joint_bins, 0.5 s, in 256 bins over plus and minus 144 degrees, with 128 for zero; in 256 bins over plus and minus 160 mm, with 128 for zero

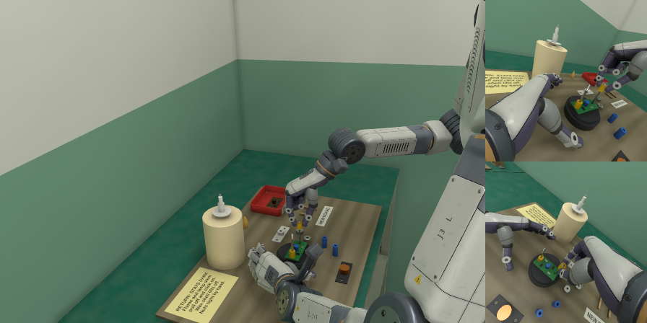R joints 3 27 -35 109 17 -55 30, 450 -92 107, -2 21 -98, 96 27 3, 1, tips 15 35 124, 16 58 126, 6 45 63, -10 43 56, -22 42 50. L joints 16 28 -62 72 2 16 87, 456 -2 49, -1 -87 -50, -97 13 -20, 96, tips 15 24 116, 21 -118 116, 5 -119 118, -12 -119 114, -28 -115 94. Torso joints 868. Base. Camera 181 748 696, 40 -81 -43, -91 -42 -6

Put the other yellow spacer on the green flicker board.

127 127 127 122 127 134 127 0 128 128 128 128 128 128 128 128 128 128 128 128 128 128 128 128 128 128 128 128 128 128 255 128 128 128 128 128 128 128 128 128 128 128 128 128 128 128 128 128 128 128
